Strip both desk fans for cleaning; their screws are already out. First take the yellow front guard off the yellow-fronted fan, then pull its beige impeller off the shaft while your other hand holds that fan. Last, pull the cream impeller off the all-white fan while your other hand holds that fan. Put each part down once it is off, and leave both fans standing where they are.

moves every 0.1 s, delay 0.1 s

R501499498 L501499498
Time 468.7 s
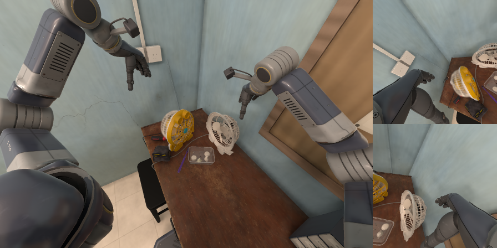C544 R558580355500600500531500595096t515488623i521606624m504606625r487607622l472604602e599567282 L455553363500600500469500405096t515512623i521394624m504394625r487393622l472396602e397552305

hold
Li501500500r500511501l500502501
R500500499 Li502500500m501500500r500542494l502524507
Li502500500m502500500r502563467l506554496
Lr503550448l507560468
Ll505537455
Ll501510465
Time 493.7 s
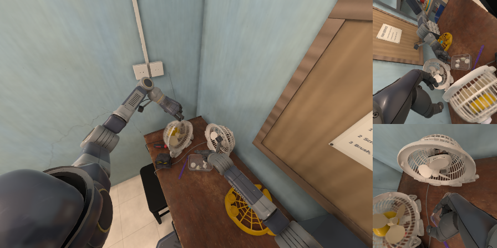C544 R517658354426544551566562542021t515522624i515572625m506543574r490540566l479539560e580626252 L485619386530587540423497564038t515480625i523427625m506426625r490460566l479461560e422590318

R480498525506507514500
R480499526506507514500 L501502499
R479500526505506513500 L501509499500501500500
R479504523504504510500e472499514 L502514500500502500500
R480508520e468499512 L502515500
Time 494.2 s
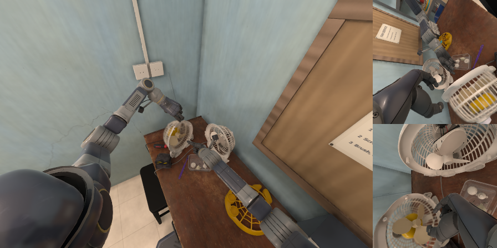C544 R505657370425518564553574541021t515522624i515572625m506543574r490540566l479539560e571625261 L485621386530587540424497565038t515480625i523427625m506426625r490460566l479461560e423591318

R485509512501501501500e476498510 L502511500501501500500
R494504504e489498506 L501504499
R500501499e497499502
L501498498500500500500
hold
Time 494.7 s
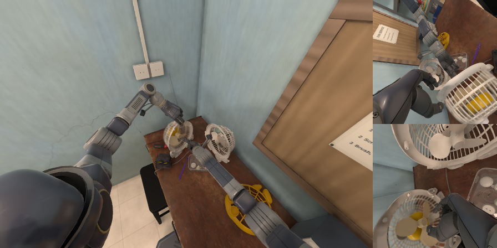C544 R499660376426514566550576541021t515522624i515572625m506543574r490540566l479539560e561625264 L486626387531586540425496566038t515480625i523427625m506426625r490460566l479461560e424593317

hold
R492501507
R484502514e479491516
R483502515e474491515
R485502512e476491514 L500501498
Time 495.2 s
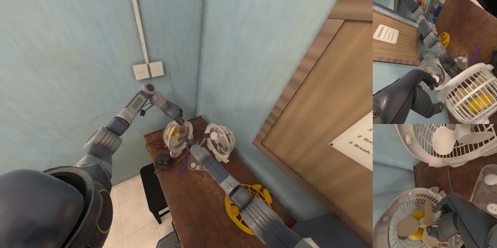C544 R495661380426513566550576541021t515522624i515572625m506543574r490540566l479539560e557623267 L486626387531586540425497566038t515480625i523427625m506426625r490460566l479461560e424592318

R488501510 L501507498
R491501507500501500500 L502514498
R492501507 L502515498
R492500506 L501512498
R495499503 L500507498
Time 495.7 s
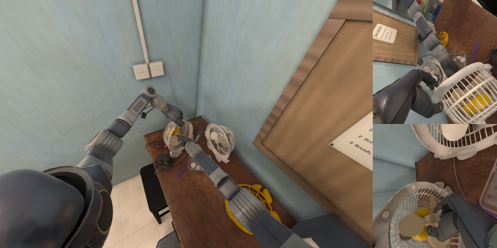C544 R488662386426514566551576541021t515522624i515572625m506543574r490540566l479539560e547618273 L486631387531586540425497566038t515480625i523427625m506426625r490460566l479461560e425595317

hold
hold
Rt500505500i500496500 Lt500495500i500504500m500505500
Rt500506500i500495500 Lt500494500
Rt500506500i500495500 Lt500494500i500504500m500505500
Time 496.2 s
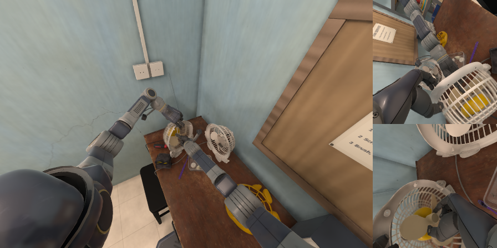C544 R487662387426514566551576541020t515522624i515571625m506543574r490540566l479539560e545616275 L486633386531586540425497566036t515479625i523427625m506428626r490460566l479461560e425596316

Rt500505500i500495500 Lt500495500i500504500m500505500
Rt500504500i500499500 Lt500495500i500504500m500505500
Rt500509498i501490498m500501499 Lt500495500i500504500m500505500
Rt502526490i504473489m500500497r500500498l500501498 Lt500496500i500504500m500506500
Rt505540479i507459478m500500497r500500497l501500497 L501499499t500495500i500504500m500506500
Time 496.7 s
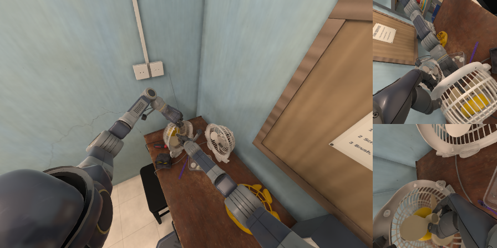C544 R487662387426514566551576541012t515529625i515567626m506543574r490540566l479539560e545617275 L486633387531586540425497566020t515470625i523434625m506436626r490460566l479461560e425596316

Rt506541479i509460478m500500497r500500497l501500497 Lt500495500i500505500m500500499
Rt504533485i506467485m500500497r500500497l501501497 Lt500495500i500505500m500499499
Rt503525490i504474490m500500497r500500497l501500498 Lt500495500i500505500
Rt502519493i503480493m500500497r500500497l500500498 Lt500495500i500499500
R501500498m500500497r500500497l500500498 Lt500495499
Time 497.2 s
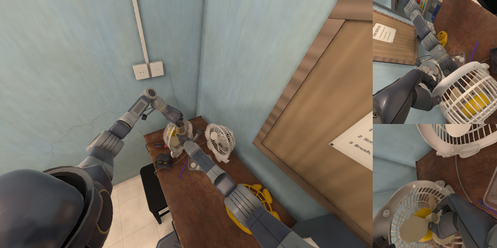C544 R487662387426514566551576541009t515530624i515565625m506543569r490540561l479540555e545616275 L486633387531586540425497566009t515463625i524440626m506438625r490460566l479461560e425596317

Rm500500497l500500498 Li500504499m500502500
Rm500500497r500501497l500501498 Lt502483493i498513497m500508497r500500498l500500498
Lt504470483i497520492m499516492r500500497l500500497
Rt503523492i504478492m500501498l500501499 Lt506462474i495524488m499519489r500500497l501500497
Rt503528489i505474489r499501499l500501499 Li495524488r500500497l501499497
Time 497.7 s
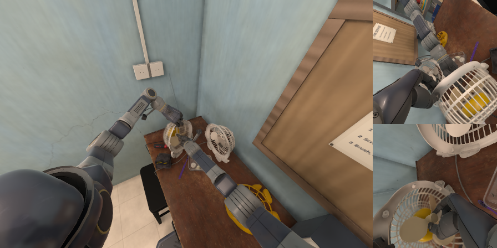C544 R487662387426514566551576541010t515529624i515565625m506544565r491541557l479540552e545616275 L486633387531586540425497566000t516455622i524442626m506442624r490460564l479461558e425596317

Rt504532486i506470486m500501499 Lr500500497
Rt504536483i505466483r499502499l500501499 Lm504516491r500500497l500500498
Rt504532486i503470486m500501499 Lr500500497l500500498
Rt504536484i506467484
Rt506539480i507463480 Lt505464475i495524488m504517491r500499497l500499498
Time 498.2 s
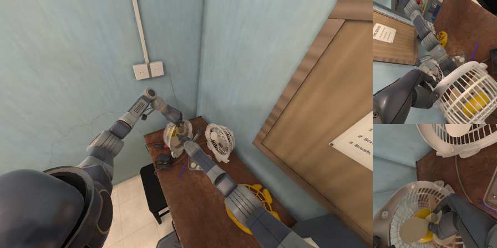C544 R487662387426514566551576541010t515530624i516564625m506545563r490543556l478542551e545616275 L486633387531586539425497566000t516454622i524442625m501443623r490460560l479460554e425596317

Rt506543476i507460476
hold
Li496525488m497516492r499499499l500499498
Rt506542477 L500501499
L500506499
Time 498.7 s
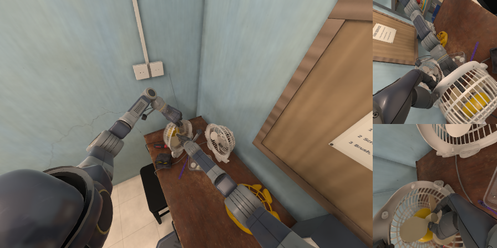C544 R487662387426514566551576541010t515531623i516564625m506546562r490543556l478542551e545616275 L486633387531586539425497566000t517454622i523442625m509443623r490459557l478459552e425596317

L500508499r500498499
hold
R501499498 L498507500
R503499496
R506499494 L498507500500500501500
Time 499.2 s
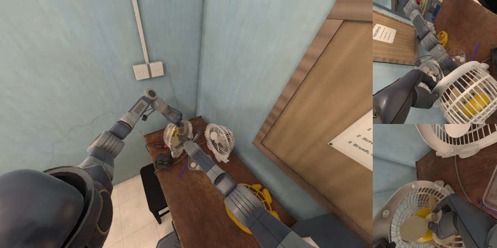C544 R487662387426514566551576541009t516531623i516565625m506546562r490543556l478542551e545616276 L486634387532586540425497566000t516453622i522442625m509442624r490457556l478458551e425596317

R508498493
R509498492 Lt506465475i497525488m496518490
R508498492
R507498493
R508498492
